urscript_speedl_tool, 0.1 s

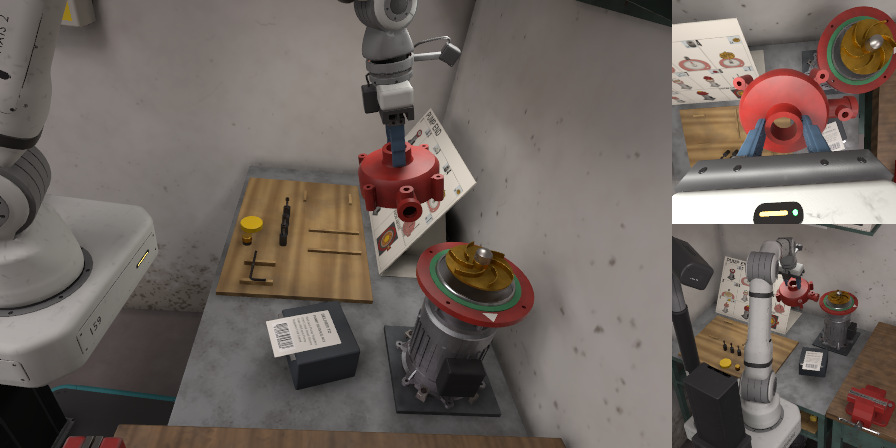R 131 284 623, 26 97 1, 3 0 -100, 48. Base. Camera 637, 6 58 81, 99 -11 0

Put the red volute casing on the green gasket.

speedl(in_tool([0.103, 0.205, -0.030, 0.01, 0.13, -0.02]), a=5)
rq_move(167)
set_base([0.000, 0.000, 0.00])
